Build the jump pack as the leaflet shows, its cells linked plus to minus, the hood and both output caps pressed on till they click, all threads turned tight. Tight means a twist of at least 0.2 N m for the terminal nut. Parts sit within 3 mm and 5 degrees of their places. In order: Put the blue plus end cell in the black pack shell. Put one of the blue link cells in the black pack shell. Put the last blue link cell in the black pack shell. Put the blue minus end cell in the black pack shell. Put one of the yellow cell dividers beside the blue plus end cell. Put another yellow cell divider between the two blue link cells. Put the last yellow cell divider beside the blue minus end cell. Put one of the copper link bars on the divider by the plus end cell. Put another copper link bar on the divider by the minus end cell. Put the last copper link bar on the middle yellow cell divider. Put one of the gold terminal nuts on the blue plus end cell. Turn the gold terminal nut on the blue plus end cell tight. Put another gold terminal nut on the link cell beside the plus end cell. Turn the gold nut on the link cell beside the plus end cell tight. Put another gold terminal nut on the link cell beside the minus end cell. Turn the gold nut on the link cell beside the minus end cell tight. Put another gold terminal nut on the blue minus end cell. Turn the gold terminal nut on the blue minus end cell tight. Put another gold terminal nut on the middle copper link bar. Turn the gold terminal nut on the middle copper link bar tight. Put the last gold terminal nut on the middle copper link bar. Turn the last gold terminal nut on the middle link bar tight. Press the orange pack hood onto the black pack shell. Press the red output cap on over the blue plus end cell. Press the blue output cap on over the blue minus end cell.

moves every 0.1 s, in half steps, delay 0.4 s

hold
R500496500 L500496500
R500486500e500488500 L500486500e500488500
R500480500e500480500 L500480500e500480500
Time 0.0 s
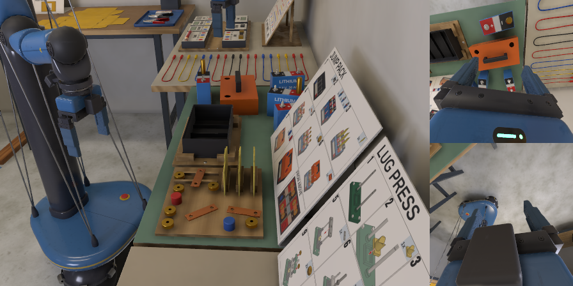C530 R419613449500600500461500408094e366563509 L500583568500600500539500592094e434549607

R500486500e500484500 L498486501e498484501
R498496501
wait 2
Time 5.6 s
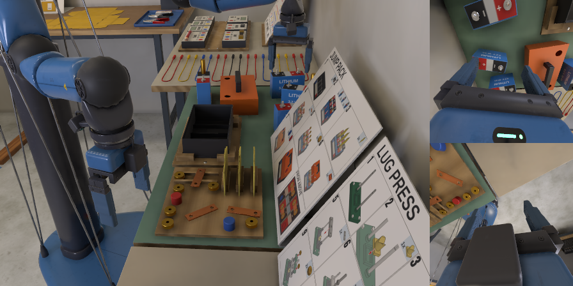C530 R453610389500600500461500408094e400560448 L546602531500600500407500536094e471548558

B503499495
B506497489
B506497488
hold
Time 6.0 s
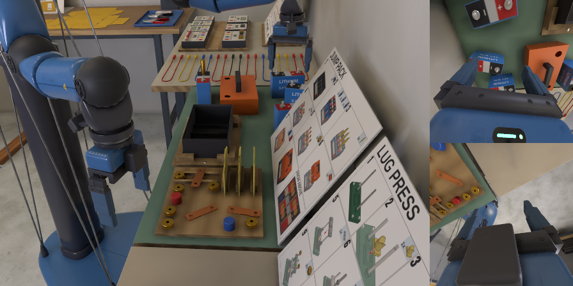C530 R452610388500600500461500408094e400560448 L546602532500600500406500534094e471548558

hold
hold
hold
hold
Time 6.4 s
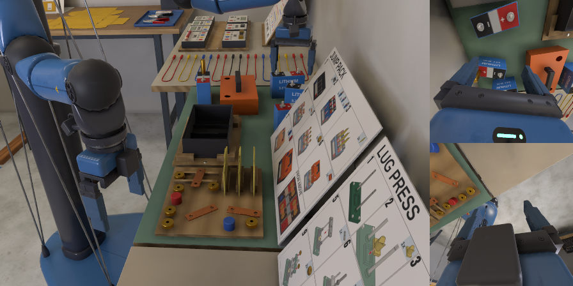C530 R450609385500600500459500409094e399560446 L547602526500600500407500536094e473548555

hold
hold
hold
hold
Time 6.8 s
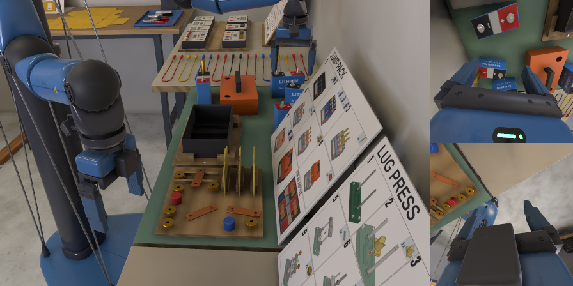C530 R450610385500600500459500409094e399560446 L548602526500600500407500537094e473548554

hold
L516500521
L536502541500498500500
L551504557
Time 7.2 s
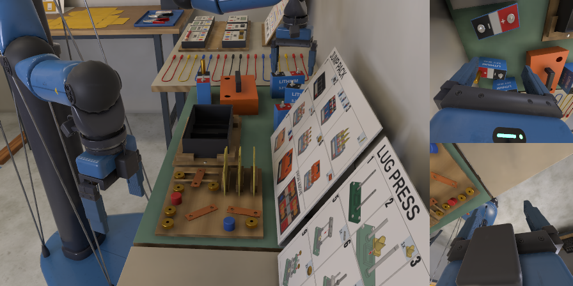C530 R450610385500600500459500409094e399560446 L548602525500600500407500537094e473548554

L556508561500498500500
L545512546
L526512528500498500500
L508506511
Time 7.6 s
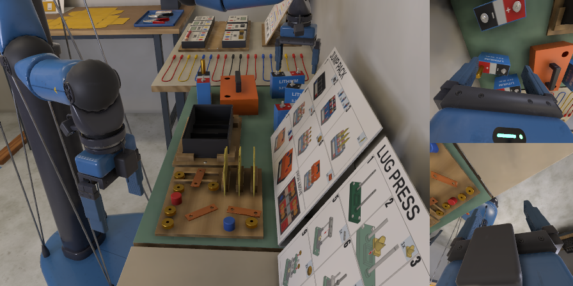C530 R450609385500600500459500409094e399560446 L553603531500600500407500536094e476546556

L500500503
hold
hold
L500518500500500497500
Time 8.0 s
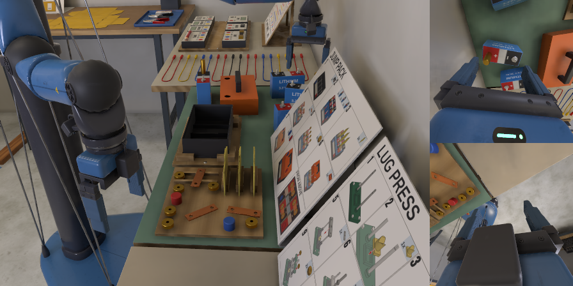C530 R450610385500600500459500409094e399560446 L561605540499600500406499534094e483540559

L502538499
L499546498
L500542500
L500536500
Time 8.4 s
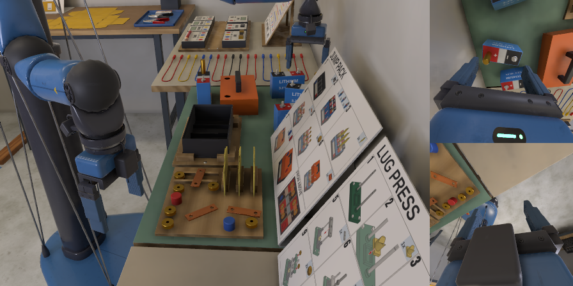C530 R450610385500600500459500409094e399560446 L561605540500600500406500535094e483540559

L500528500
L500516500
hold
hold
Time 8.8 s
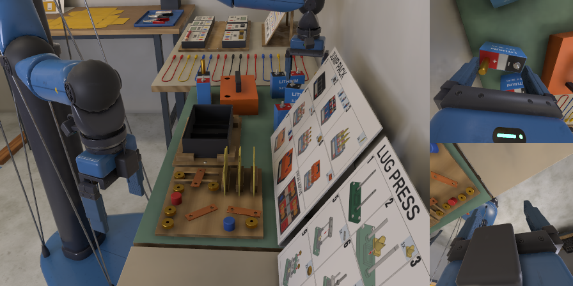C530 R450610385500600500459500409094e399560446 L561615540500600500406500535094e484539559

L500498500500500500476
L500500500
hold
hold
hold
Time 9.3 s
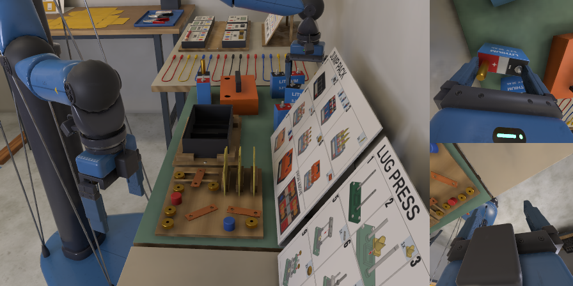C530 R450610385500600500459500409094e399560446 L561619540501600500406501535094e486537558

hold
hold
hold
L500476500
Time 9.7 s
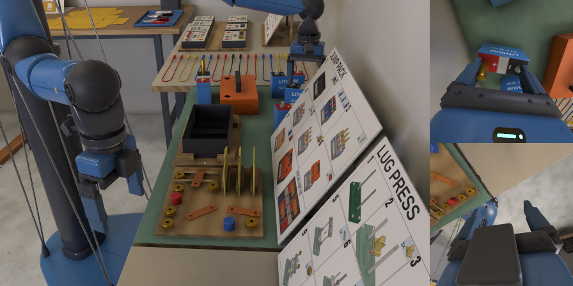C530 R450610385500600500459500409094e399560446 L561618540500600500406500535083e486536558

L500450500
L502418499
L497394500
L488388491499510498500
L478398481500522500500
L458422461500546500500
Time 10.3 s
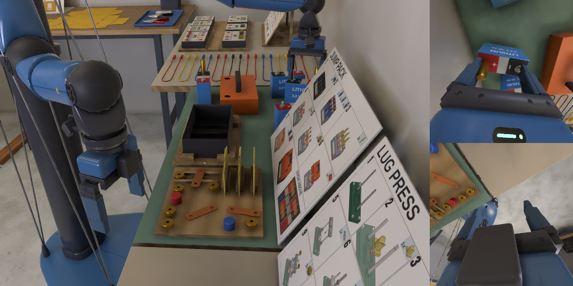C530 R450610385500600500459500409094e399560446 L561612540500600500406500535083e484539559

L441448442500568500500
L430474430500578500500
L427490427502580499500
L427500427500582500500
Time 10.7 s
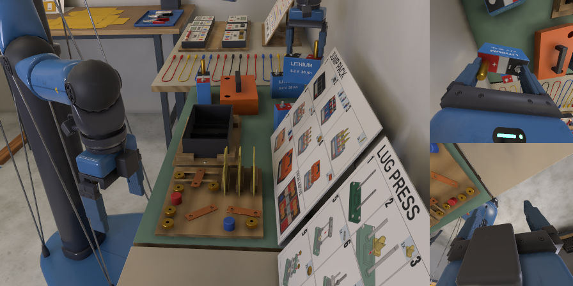C530 R450610385500600500459500409094e399560446 L558591537500600500411500546083e481542559

L429504426500582500500
L430506428500582500500
L430506428501582502500
L430504428501582502500
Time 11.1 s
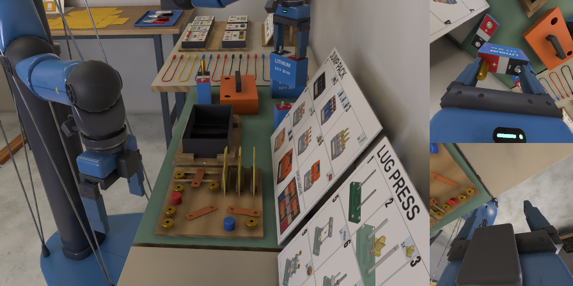C530 R450610385500600500459500409094e399560446 L543587522501600500452500588083e472548553

L428504429500580500500
L426506433500580500500
L425506434500582500500
L423504438500582500500
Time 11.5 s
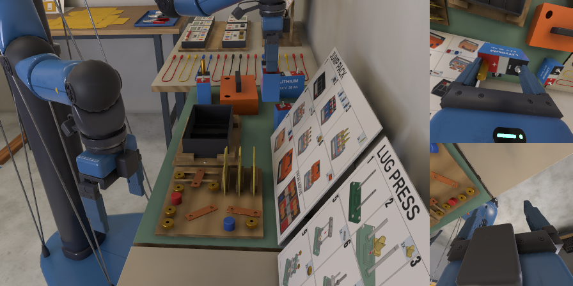C530 R450610385500600500459500409094e399560446 L530590508501600500505500600083e463553548

L420506440500580500500
L418506444500580500500
L416508448500580500500
L417514457500574500500
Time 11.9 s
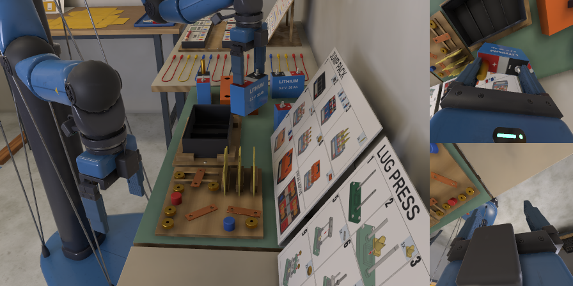C530 R450610385500600500459500409094e399560446 L512592491501600500569500573083e455555543

L426516466500564500500
L449516479500544500500
L473512491500524500500
L489506498
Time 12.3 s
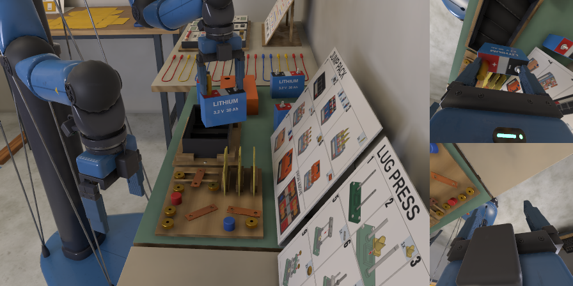C530 R450610385500600500459500409094e399560446 L494595479501600500598499520083e447557540

hold
hold
hold
hold
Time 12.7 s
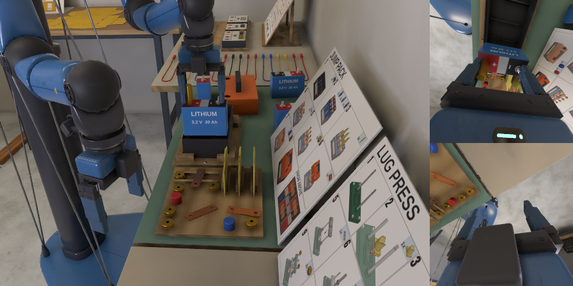C530 R450610385500600500459500409094e399560446 L484600474501600500600499491083e441559540

hold
L498494501
L498494501
hold
hold
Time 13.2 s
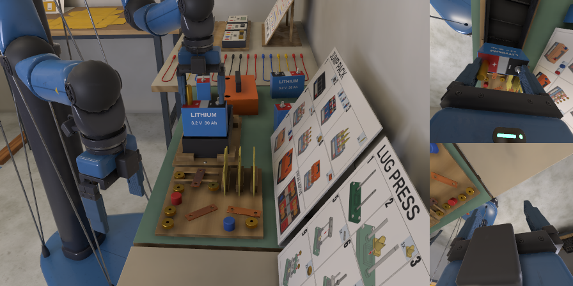C530 R450610385500600500459500409094e399560446 L484600474501600500600499491083e441559540

L499500506
L500508510500502500500
L499512508
L498512504
L498506501
hold
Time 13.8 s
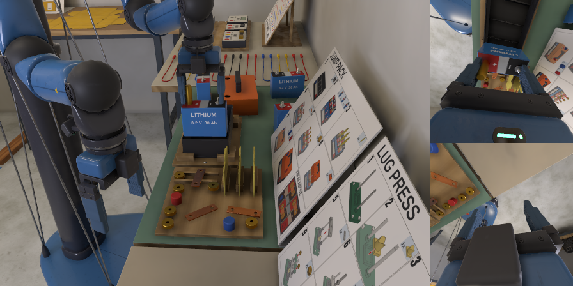C530 R450610385500600500459500409094e399560446 L484600474501600500600499491083e441559540

hold
L499508498
L499524498
L498532501
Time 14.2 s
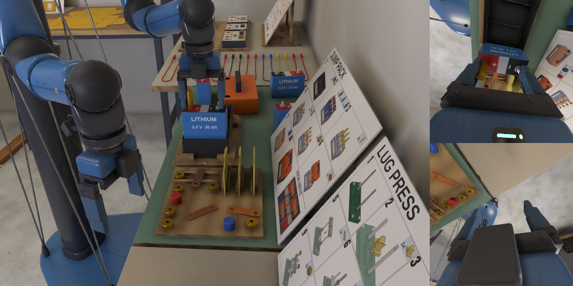C530 R450610385500600500459500409094e399560446 L484604476500600500600500490083e440560542

L500530503
L500524503
L498518501
L497510500
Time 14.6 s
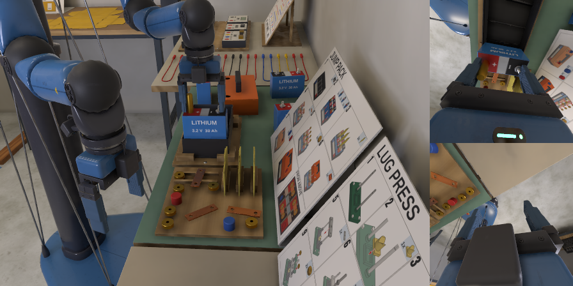C530 R450610385500600500459500409094e399560446 L484607476501600500600499490083e440560542

L498504501
L498498501
L498496501
hold
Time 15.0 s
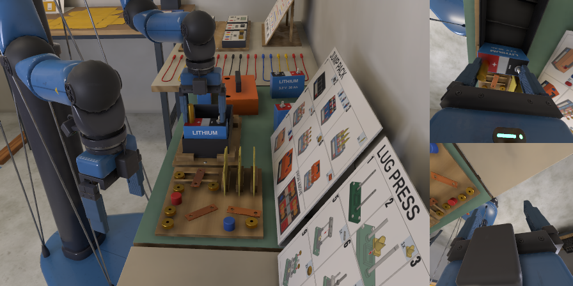C530 R450610385500600500459500409094e399560446 L484614476500600500600500490083e440560543

hold
L498500501500500500510
hold
L498498501
hold
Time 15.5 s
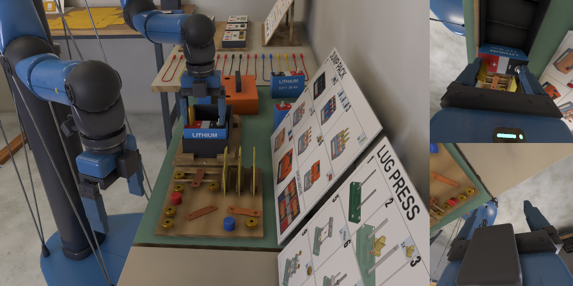C530 R450610385500600500459500409094e399560446 L484615476500600500600500490083e440560543

hold
hold
L500500500
hold
hold
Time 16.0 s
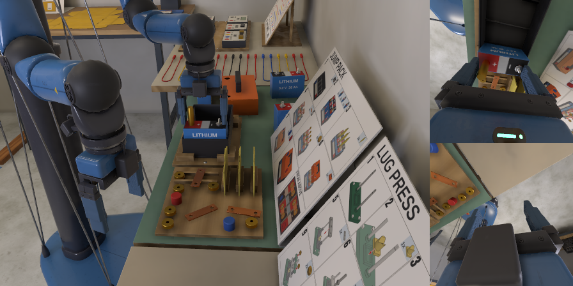C530 R450610385500600500459500409094e399560446 L484615476500600500600500490093e440560543

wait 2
L500474500
L502448503
L513440520
L527446539499498498500
L546468563497496500500
L560490580498496501496
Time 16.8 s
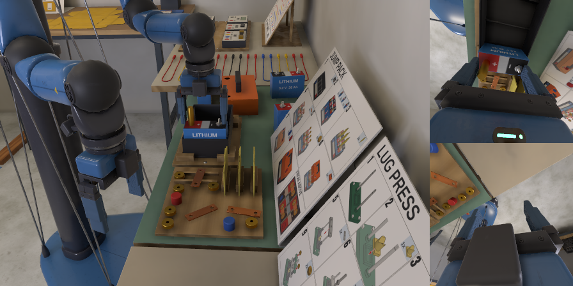C530 R450610385500600500459500409094e399560446 L484613476500600500600500490093e440560542

L564506587498496501500
L565508589
L565508589499496498500
L564506587499496498500
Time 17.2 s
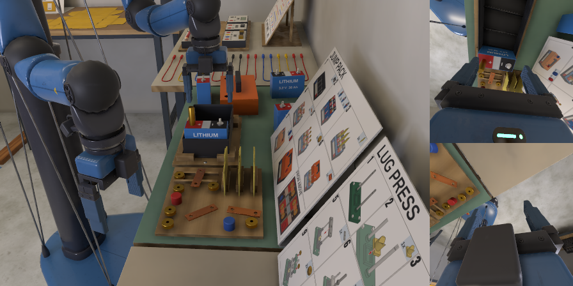C530 R450610385500600500459500409094e399560446 L490602484501600498600499492093e441561546

L562506586497496500500
L564508587
L564510587500496500500
L565508586500496500500
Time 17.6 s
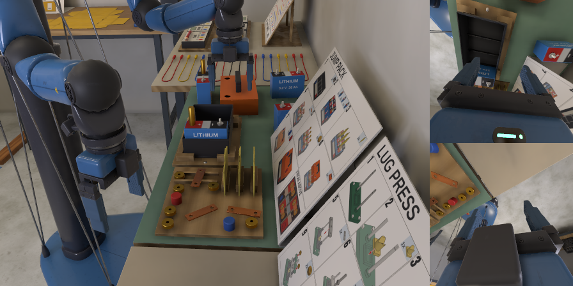C530 R450610385500600500459500409094e399560446 L504603503501600496600499494088e444563555

L565506586497496500500
L565506586
L564506587499496498500
L564506587499496498500
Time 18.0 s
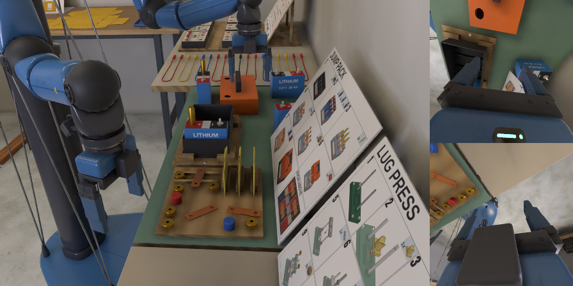C530 R450610385500600500459500409094e399560446 L518605523500600495600500497088e448563561

L564508587497496500500
L562508586497496500500
L562506581499496498500
L556504573
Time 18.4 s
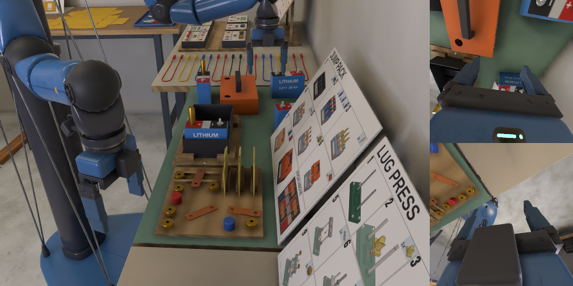C530 R450610385500600500459500409094e399560446 L532607542500600493600500500088e456561566

L538502554500498500500
L523502533
L510500513
hold
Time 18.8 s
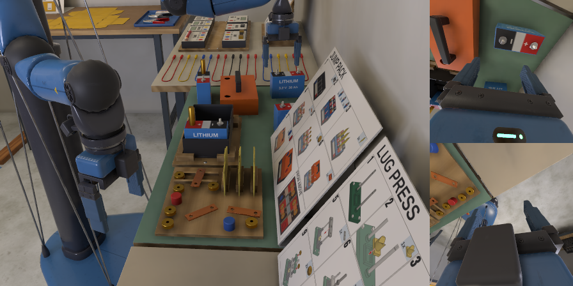C530 R450610385500600500459500409094e399560446 L544609558500600491600500502088e466555572

L500498500
hold
hold
hold
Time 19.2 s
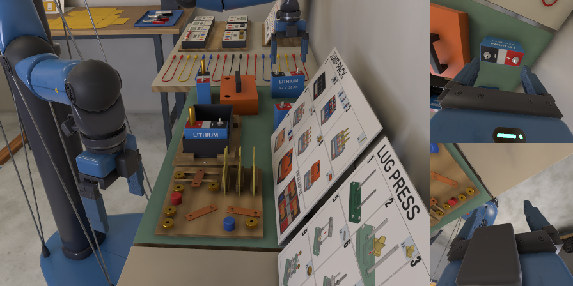C530 R450610385500600500459500409094e399560446 L552609569500600490600500503088e472552575

L500500500
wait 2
L499520498499498498500
L498540501
L497542502
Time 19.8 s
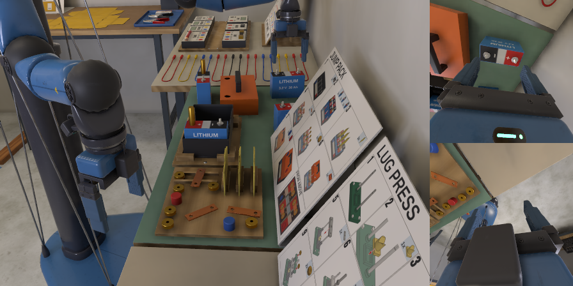C530 R450610385500600500459500409094e399560446 L552609569500600490600500503088e472552575

L500532500
L500518500
hold
hold
